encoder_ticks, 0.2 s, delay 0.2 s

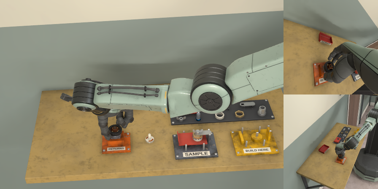R joints 23 52 33 -34 -100 112, 636 -362 63, 0 0 -100, -72 -70 0, 50, tips 19 22 149, 31 90 150, 8 90 150, -13 48 80. Torso joints 681. Camera 703 738 1094, -11 -77 -63, -98 18 -4
2304,2644,2423,1659,914,3318,50,19,22,149,31,90,150,8,90,150,-13,48,80,681

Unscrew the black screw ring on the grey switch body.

2304,2642,2427,1658,913,3312,39,19,29,149,31,84,150,8,83,150,-13,48,79,681
